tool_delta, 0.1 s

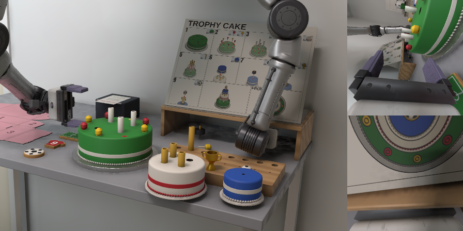R 294 417 1348, 39 17 90, 92 0 -40, 14. L -261 355 1350, 92 0 -39, 0 100 0, 94. Base. Camera 465, 1 26 96, 100 -4 0

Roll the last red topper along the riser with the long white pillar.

R499501484500499500495 L500500500 B500500500
